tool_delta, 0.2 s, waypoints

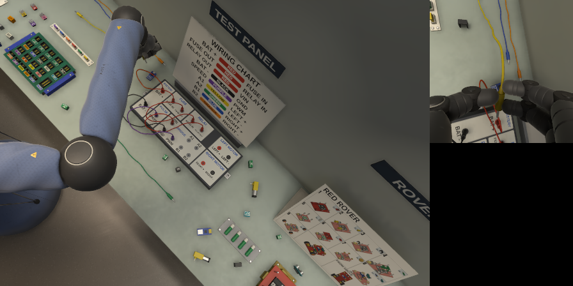R -118 1097 694, 0 94 33, 84 -18 51, 4, tips 0 -15 158, 15 10 160, -15 12 160. Base. Camera 1277, 14 94 30, 99 -15 0

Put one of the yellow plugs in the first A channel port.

R452497473494511508496t500504498i500497498m500496498 B500500500
